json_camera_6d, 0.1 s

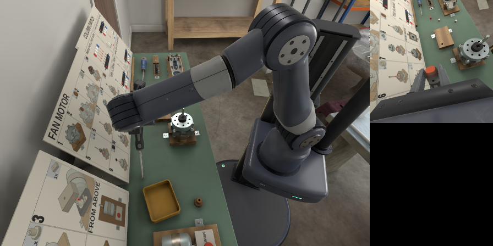R -153 -8 661, -13 6 99, 99 -7 13, 31. Base. Camera 652, 5 -66 -75
{"arm": {"position": [-0.153, -0.008, 0.661], "rotation": [-0.081, -0.995, 0.051, 0.989, -0.074, 0.130], "gripper": 0.031}, "base": [0.000, 0.000, 0.000]}

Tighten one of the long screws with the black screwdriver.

{"arm": {"position": [-0.146, 0.003, 0.621], "rotation": [-0.045, -0.983, -0.176, 0.990, -0.067, 0.124], "gripper": 0.031}, "base": [0.000, 0.000, 0.000]}
